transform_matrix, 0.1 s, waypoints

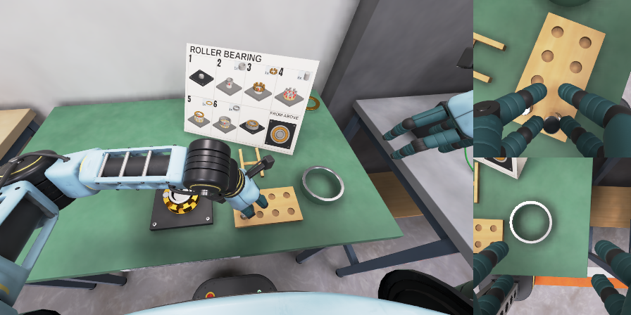R 322 -360 280, 31 2 -95, 6 -100 0, 78, tips 19 -48 131, 19 47 131, -19 47 131, -19 -47 131. L 322 -67 101, 16 -39 -91, -93 -38 0, 9, tips 18 13 131, 19 -13 131, -19 -16 132, -19 15 133. Base. Camera 126 -10 538, 59 -5 -80, -9 -100 0
right matrix: 0.949 0.065 0.308 0.322 0.061 -0.998 0.022 -0.360 0.309 -0.002 -0.951 0.280; gripper: 0.078; thumb: 0.019 -0.048 0.131; index: 0.019 0.047 0.131; middle: -0.019 0.047 0.131; ring: -0.019 -0.047 0.131
left matrix: 0.341 -0.927 0.158 0.322 -0.840 -0.376 -0.391 -0.067 0.422 0.001 -0.907 0.101; gripper: 0.009; thumb: 0.018 0.013 0.131; index: 0.019 -0.013 0.131; middle: -0.019 -0.016 0.132; ring: -0.019 0.015 0.133
base: 0.000 0.000 0.000

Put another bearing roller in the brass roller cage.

right matrix: 0.950 0.068 0.306 0.322 0.064 -0.998 0.025 -0.360 0.307 -0.005 -0.952 0.280; gripper: 0.079
left matrix: 0.347 -0.924 0.158 0.337 -0.840 -0.382 -0.386 0.000 0.417 0.001 -0.909 0.107; index: 0.019 -0.013 0.132; middle: -0.019 -0.010 0.130; ring: -0.019 0.009 0.131
